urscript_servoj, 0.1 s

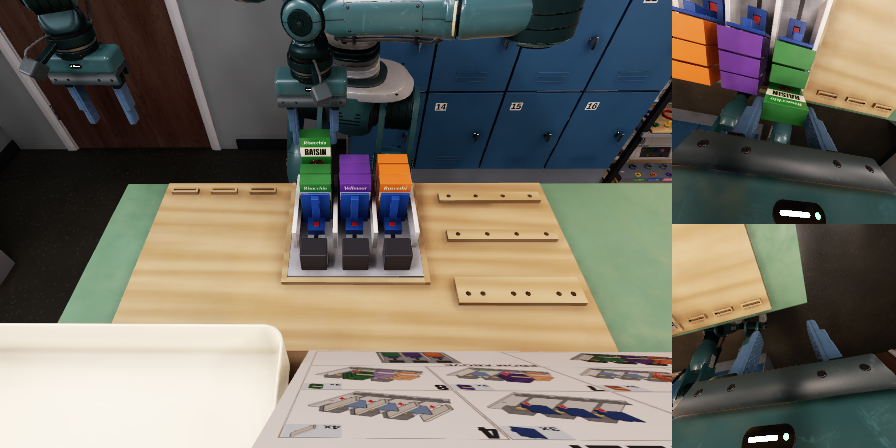R joints 102 75 -97 111 -85 94 -154, 401 -363 1043, -1 -1 -100, 18 -98 1, 62. L joints 99 17 -96 111 -83 84 -75, 353 0 1016, 0 0 -100, 20 -98 0, 55. Torso joints 436. Base. Camera 903 164 1447, -63 -15 -76, -21 98 -1
servoj([1.7823, 1.3007, -1.6857, 1.9361, -1.4886, 1.6453, -2.6850]) # right
rq_move(112) # right
servoj([1.7200, 0.2931, -1.6752, 1.9316, -1.4555, 1.4609, -1.3106]) # left
rq_move(128) # left
set_torso([0.436])
set_base([0.000, 0.000, 0.0000])

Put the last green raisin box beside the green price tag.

servoj([1.6957, 0.2943, -1.6976, 1.9246, -1.4862, 1.4425, -1.3177]) # left
rq_move(141) # left
set_base([0.000, 0.000, 0.0004])
